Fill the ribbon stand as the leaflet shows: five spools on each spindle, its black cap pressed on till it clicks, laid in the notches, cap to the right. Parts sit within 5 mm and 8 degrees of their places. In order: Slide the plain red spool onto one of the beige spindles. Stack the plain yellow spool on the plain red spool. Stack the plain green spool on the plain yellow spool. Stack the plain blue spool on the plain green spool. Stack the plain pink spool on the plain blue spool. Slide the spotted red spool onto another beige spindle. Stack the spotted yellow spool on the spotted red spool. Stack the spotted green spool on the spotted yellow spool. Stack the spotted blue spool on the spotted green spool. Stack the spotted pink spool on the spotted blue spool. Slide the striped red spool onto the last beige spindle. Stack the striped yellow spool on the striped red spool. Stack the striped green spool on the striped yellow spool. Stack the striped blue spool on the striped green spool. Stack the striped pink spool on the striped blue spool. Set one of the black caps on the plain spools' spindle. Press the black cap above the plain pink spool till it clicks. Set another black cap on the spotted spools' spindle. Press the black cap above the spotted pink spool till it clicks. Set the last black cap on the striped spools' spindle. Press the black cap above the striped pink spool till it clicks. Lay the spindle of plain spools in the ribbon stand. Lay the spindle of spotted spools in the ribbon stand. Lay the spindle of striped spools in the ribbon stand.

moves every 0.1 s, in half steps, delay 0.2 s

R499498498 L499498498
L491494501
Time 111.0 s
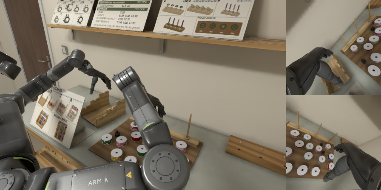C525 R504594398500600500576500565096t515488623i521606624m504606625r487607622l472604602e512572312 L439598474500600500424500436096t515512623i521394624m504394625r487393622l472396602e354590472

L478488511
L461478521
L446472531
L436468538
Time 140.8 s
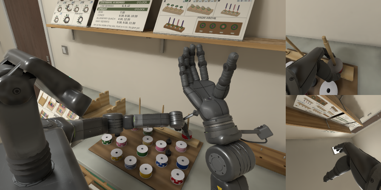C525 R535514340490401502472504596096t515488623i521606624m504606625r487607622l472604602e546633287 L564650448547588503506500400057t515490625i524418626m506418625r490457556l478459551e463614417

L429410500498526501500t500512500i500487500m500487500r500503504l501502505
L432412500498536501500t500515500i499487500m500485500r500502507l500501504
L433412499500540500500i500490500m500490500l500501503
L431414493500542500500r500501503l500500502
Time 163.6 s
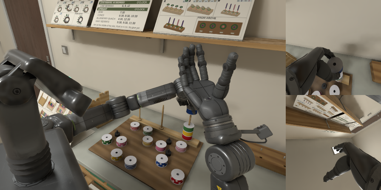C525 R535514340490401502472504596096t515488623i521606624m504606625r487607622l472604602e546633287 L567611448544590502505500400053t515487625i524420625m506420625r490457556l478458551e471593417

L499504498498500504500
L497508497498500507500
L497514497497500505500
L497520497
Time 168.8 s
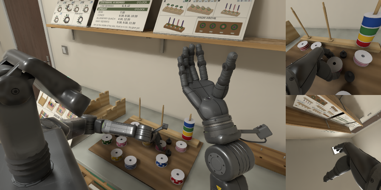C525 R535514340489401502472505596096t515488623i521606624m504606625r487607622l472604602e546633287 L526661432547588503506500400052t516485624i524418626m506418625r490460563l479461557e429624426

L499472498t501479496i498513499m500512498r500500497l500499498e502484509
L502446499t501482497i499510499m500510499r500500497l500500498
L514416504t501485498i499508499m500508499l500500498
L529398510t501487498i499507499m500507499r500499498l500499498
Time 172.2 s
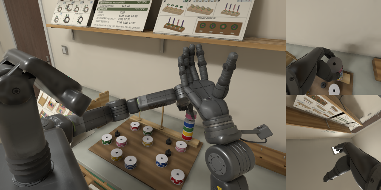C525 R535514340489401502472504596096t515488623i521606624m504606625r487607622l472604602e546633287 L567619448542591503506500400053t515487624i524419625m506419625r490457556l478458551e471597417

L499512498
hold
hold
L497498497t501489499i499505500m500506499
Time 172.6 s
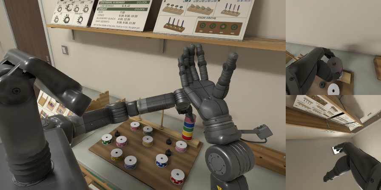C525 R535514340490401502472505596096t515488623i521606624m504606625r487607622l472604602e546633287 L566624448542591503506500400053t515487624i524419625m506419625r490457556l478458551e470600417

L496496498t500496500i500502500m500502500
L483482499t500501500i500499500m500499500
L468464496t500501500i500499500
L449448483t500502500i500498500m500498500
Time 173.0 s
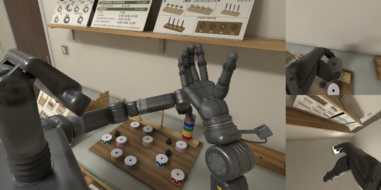C525 R535514340489401502472504596096t515488623i521606624m504606625r487607622l472604602e546633287 L566624448542591503506500400054t515487624i524418625m506418625r490457556l478458551e470600417

L438448466500502500500t500502500i500498500m500497500e455494533
L444484440499508498500t500506500i500495500m500494500r500501501l500501501e458510528
L460526419499514498500t500511500i500490500m500490500r500501502e465530517
L474554407497518500500t500515500i499488500m500486500r500500505l501502505
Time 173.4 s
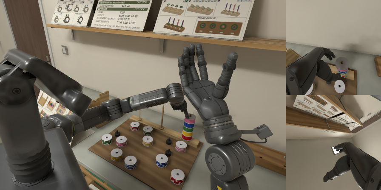C525 R535514340489401502472505596096t515488623i521606624m504606625r487607622l472604602e546633287 L556615443543590503505501400059t515490624i524416625m506415625r490457556l478458551e463599422

L480556405500518500500t500513500i500488500m500488500r500501504l501501504
L480556405499518498500i500493500r500501507l501501506
L477556404499520498500t500502500
L475556406499520498500r500501504l500501504
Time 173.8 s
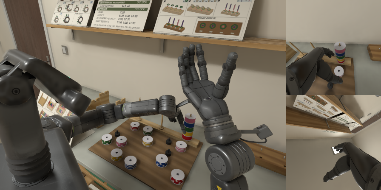C525 R535514340489401502472505596096t515488623i521606624m504606625r487607622l472604602e546633287 L551625425544590498494501400090t515506625i524401626m506401626r490459561l479460555e457606424

L477554407499520498500r500500502e488536492
L477554407499520498500e491534489
L477554407499520498500r500500501e492534488
L478554409499518498500e497538484
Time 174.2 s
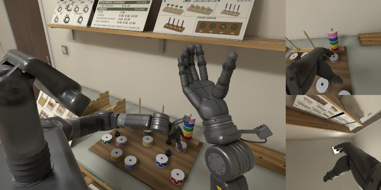C525 R535514340489401502472505596096t515488623i521606624m504606625r487607622l472604602e546633287 L546636406545589491480500402092t515507625i524400626m506399626r490460566l479461560e454615423

L479552413499518498500e500536482
L484538432499514498500e500528484
L490524454500510500500
L492512475
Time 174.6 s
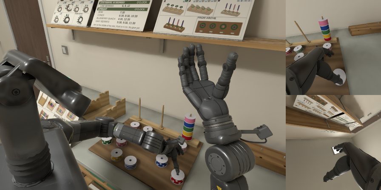C525 R535514340490401502472504596096t515488623i521606624m504606625r487607622l472604602e546633287 L542647388544588485468500405092t515507625i524400626m506399626r490460566l479461560e453623420

L495506488500502500500
hold
hold
hold
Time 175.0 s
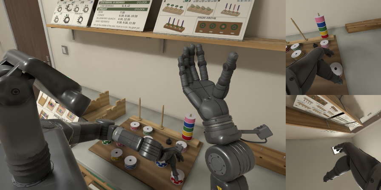C525 R535514340490401502472504596096t515488623i521606624m504606625r487607622l472604602e546633287 L541650383544588484465500406092t515507625i524400626m506399626r490460566l479461560e453625418

L499510498t500496500i500505500m500505500
L499526498t500491500i500511500m500511500
L497542497t500490500i500511500m500511500
L497546497t500491500i500510500m500512500
L497540497t500491500i500511500m500512500
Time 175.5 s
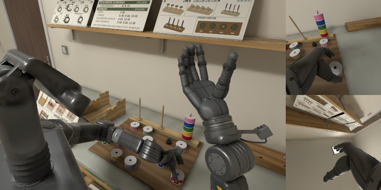C525 R535514340490401502472504596096t515488623i521606624m504606625r487607622l472604602e546633287 L541654383544588483465500406078t515500625i524408626m506407626r490460566l479461560e452627417

L499524498t500491500i500509500m500510500
L500512500t500492500i500504500m500505500
Lt500501500e500494503
L497500500t500489499i499506499m500507498r500500498l500499498
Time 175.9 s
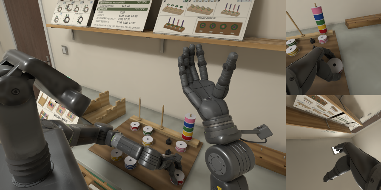C525 R535514340490401502472504596096t515488623i521606624m504606625r487607622l472604602e546633287 L541661383544588483465500406056t515490625i524420626m506420626r490460566l479461560e450630416

Lt501476496i499513498m500513496r500500497l501500497
Lt501469494i499515498m500515496l501499497
L499494498t501473495i499512498m500513497r500500497l501499497
L499474498t500475495i499514498m500515497r500500497
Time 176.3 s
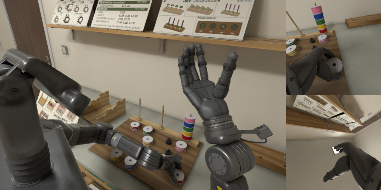C525 R535514340490401502472504596096t515488623i521606624m504606625r487607622l472604602e546633287 L541661383544588484465500406052t516488625i524422625m506421625r490460564l479461558e450630416

L498450501t500480497i499512499m500513498r500500497l500500498
L496424517t500483498i499510499m500511498r500500497l500500498
L490412537t500486498i499507499m500509498l500500498e496456529
L483422567501500502500t500488499i499505499m500507499r500499497l500499498e475450542
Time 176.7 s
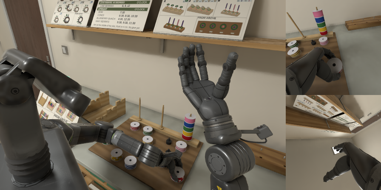C525 R535514340490401502472504596096t515488623i521606624m504606625r487607622l472604602e546633287 L541655383544588483465500406052t515489624i524423626m506422625r490460561l479460555e451628417

L478438589t500490499i499504499m500506499l500499498e454454544
L477450600t501491500i499503500e441460542
L476450602m500505499r499499499l500499499
L476452602500500503500
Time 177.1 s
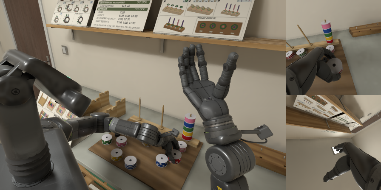C525 R535514340489401502472505596096t515488623i521606624m504606625r487607622l472604602e546633287 L538641398543589484465500406053t515490624i524423625m506422625r491459558l479459552e447619424

L476452602t500489499m500506499r499499499
L477452600t500488499i500505499r500499499
L476452599t500487499e451464520
L475450600503500500500t500489499r500499499e456462516
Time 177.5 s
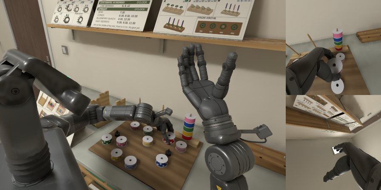C525 R535514340489401502472505596096t515488623i521606624m504606625r487607622l472604602e546633287 L533632419542589484465499406053t516490624i524422626m506422626r490458557l478458551e435612431

L475452600e463466513
L477452600e471470509
L477452600
L477450600501500502500t500491500i499503500
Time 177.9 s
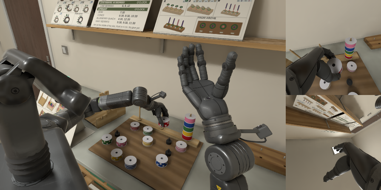C525 R535514340489401502472505596096t515488623i521606624m504606625r487607622l472604602e546633287 L528622440541590484464500407052t515490624i524423625m506422626r490457556l478458551e426605434

L475452600
L476458599
L476466596501498502500
L482482578t500489499
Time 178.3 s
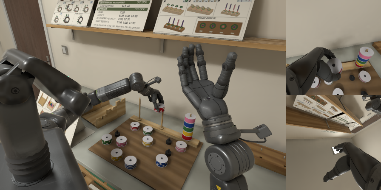C525 R535514340489401502472505596096t515488623i521606624m504606625r487607622l472604602e546633287 L524613461540590484464500407053t515490625i524423625m506422626r490457556l478458551e422600435

L489496552i499504499
L494504524
Lt500490499
hold
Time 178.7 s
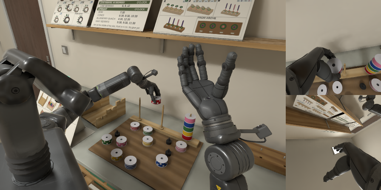C525 R535514340489401502472505596096t515488623i521606624m504606625r487607622l472604602e546633287 L520611476540590484465499406052t515490624i524423625m506422626r490457556l478458551e423597436

hold
hold
hold
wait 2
L502496496
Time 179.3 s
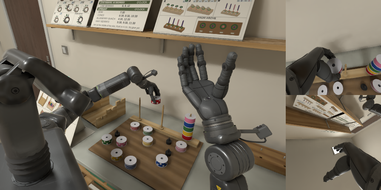C525 R535514340489401502472505596096t515488623i521606624m504606625r487607622l472604602e546633287 L520611476540590485465500406053t515490624i524423625m506422626r490457556l478458551e423597436

hold
hold
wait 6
L517496489503500503500
L535496483505500506500
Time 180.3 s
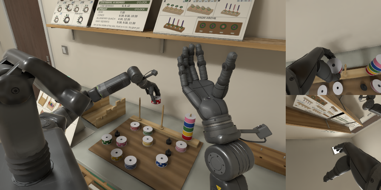C525 R535514340489401502472505596096t515488623i521606624m504606625r487607622l472604602e546633287 L521611476540590485465500406053t515490624i524423625m506422626r490457556l478458551e423597436

L552498477505500509500
L550500479505500509500
L537502482e536490496
L519502489
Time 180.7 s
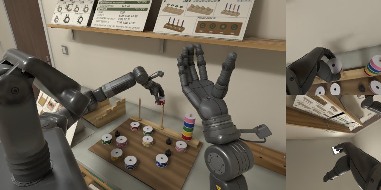C525 R535514340490401502472505596096t515488623i521606624m504606625r487607622l472604602e546633287 L528611473536592487465500406053t515490624i524423625m506422626r490457556l478458551e430597435

L506504495
L502506496i500503500
L500514497
L500520497
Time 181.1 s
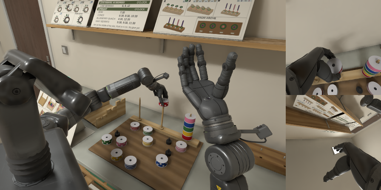C525 R535514340489401502472505596096t515488623i521606624m504606625r487607622l472604602e546633287 L532612472534593488465501406053t515490624i524423625m506422626r490457556l478458551e434596435

L499522498t500491500
L497520497
L497510497
L500502497t500490500
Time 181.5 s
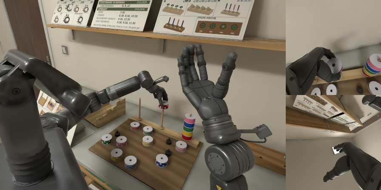C525 R535514340489401502472505596096t515488623i521606624m504606625r487607622l472604602e546633287 L532617472534593488465501406053t515490624i524423625m506422626r490457556l478458551e434598434

L500498497
Lt500488499i500504500m500507498
Lm499508498
L499506498t501487499
L499524498t500489499
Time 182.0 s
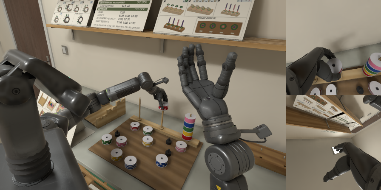C525 R535514340489401502472505596096t515488623i521606624m504606625r487607622l472604602e546633287 L532618472535593488465501406053t515490625i524423625m506422626r490457556l478458551e433599434

L500548497t500490499m500507498
L499572496t500491499i499503499
L499588496m501506499
L500592497t500491500
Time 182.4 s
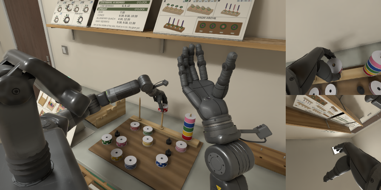C525 R535514340489401502472505596096t515488623i521606624m504606625r487607622l472604602e546633287 L532623472535593488465501406052t516490625i524423626m505422625r490457556l478458551e433601434

L500590497t500490500e491532492
L499584496t500488499m500507498
L497570497
L500552497t500487499i500504500
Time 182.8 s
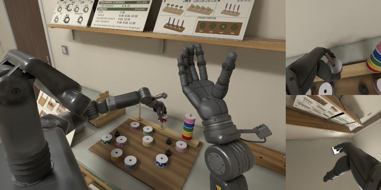C525 R535514340489401502472505596096t515488623i521606624m504606625r487607622l472604602e546633287 L532642472534593488465501406053t515490625i524423625m506422625r490457556l478458551e431609433

L500526497t500488499
L500508497t500489500
hold
Lt500490500i499503500
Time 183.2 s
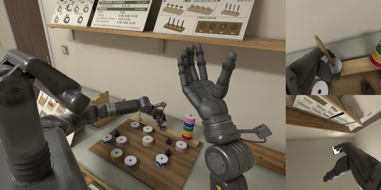C525 R535514340489401502472505596096t515488623i521606624m504606625r487607622l472604602e546633287 L532654472534593488465501406052t516490624i524423625m506422625r490457556l478458551e430613431

hold
Lt500491499m500505499
L500498497t500497500i500501500m500502500
L496496498t500501500i501500500m500499500
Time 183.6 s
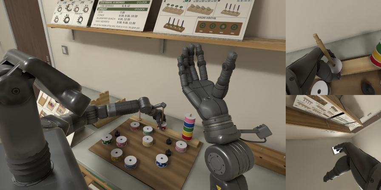C525 R535514340489401502472505596096t515488623i521606624m504606625r487607622l472604602e546633287 L532654472535593488465501406053t516490625i524423626m506422625r490457556l478458551e430613431

L484480503t500501500i500499500m500499500
L468460506t500502500i500498500m500498500
L444440502t500502500i500497500m500498500
L423436489500502500500t500505500i500493500m500493500r500501501l500501501
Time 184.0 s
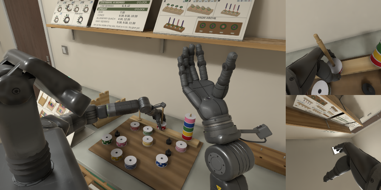C525 R535514340489401502472505596096t515488623i521606624m504606625r487607622l472604602e546633287 L531653472534593488465501406055t516492625i525423626m506421625r490457556l478458551e429613432

L413458459499510498500t500510500i500485500m500487500r500501502l500500503e400472509
L415488428497518497500t500514500i499483500m500483500r500502506l501502505e392476500
L419508411496522498500i499487500m500486500r500501504l500501503e393476491
L420510408495524497500t499505500i499493500r500503504l501503504
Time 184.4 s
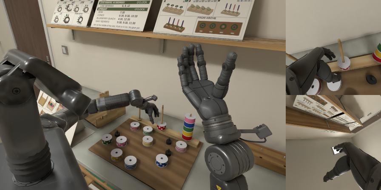C525 R534514340489401502472505596096t515488623i521606624m504606625r487607622l472604602e546633287 L517643470535593488463502407069t516497625i525414626m506414626r490458557l478459552e414608434

L421512410495524497500t499500500r500502503
L421512410495524497500r500501503l501501503
L421512407495526497500t500499500
L421510407495526497500r500499501
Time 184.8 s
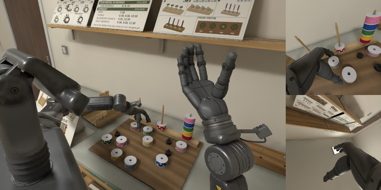C525 R534514340489401502472505596096t515488623i521606624m504606625r487607622l472604602e546633287 L501645452535592480449501414093t515508624i524399626m506400626r490461563l479462557e393602431

L421510410495524497500r500499501l500499501
L421512410495524497500i500500499r500499501
L421512410495524497500r500500501
L426510413496524495500r500500501
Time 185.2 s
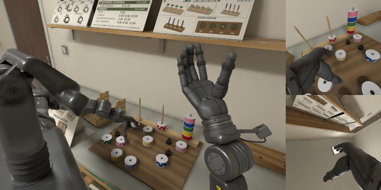C525 R534514340489401502472505596096t515488623i521606624m504606625r487607622l472604602e546633287 L485647434533590472435500424092t515507624i523400626m506400626r490460565l479461559e375589425

L443508433496518495500e465448464
L463506453496512498500
L482502476497506500500
L492502488498504501500
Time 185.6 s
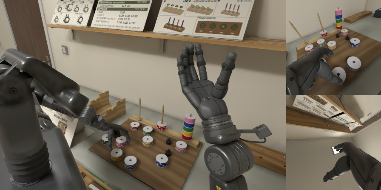C525 R534514340489401502472504596096t515488623i521606624m504606625r487607622l472604602e546633287 L470649418531589466425501434092t515507624i523400625m506400626r490460566l479461560e366574417

hold
hold
hold
hold
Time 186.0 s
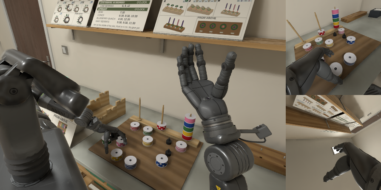C525 R534514340489401502472505596096t515488623i521606624m504606625r487607622l472604602e546633287 L467650415530588464423500437092t515507624i523400625m506400626r490460566l479461560e364572415

hold
hold
L502500499
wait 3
L502512499t500495500i500507500m500505500
L502526499t500489500i500512500m500511500
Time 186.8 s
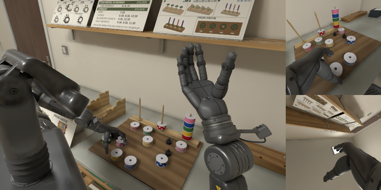C525 R534514340489401502472505596096t515488623i521606624m504606625r487607622l472604602e546633287 L467650415530588464423500437092t515507624i523400625m506400626r490460566l479461560e364572415

L502542499t500489500i500513500m500512500
L502546499t500490500i500513500m500512500
L502540499t500489500i500507500m500512500
L500526497t500490500i500505500m500505500
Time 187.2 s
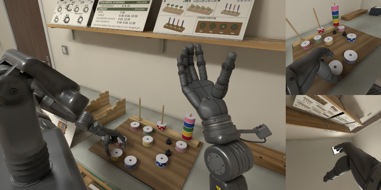C525 R534514340489401502472505596096t515488623i521606624m504606625r487607622l472604602e546633287 L467656415530588463423500437069t515496625i523413625m506411626r490460566l479461560e365576417

Lt500497500i500504500m500505500
L502502499t500497500i500503500m500503499
Lt500485498i499508499m500510498r500499498l500500498
Lt501471495i499513499m500514497r500500497
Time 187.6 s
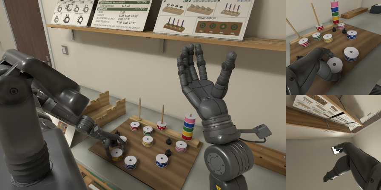C525 R534514340489401502472505596096t515488623i521606624m504606625r487607622l472604602e546633287 L467661414530588464423500437056t515489625i524419625m506419626r490460566l479461560e367579418

Lt501470494i499513498l501500497
L500496500t501472495i499514499m500515497r500500497
L500476500500496500500t501477496i499512499m500513497r500500497l501499498
L503450500500494500500t501480497i499510499m500511498r500500497l501500498
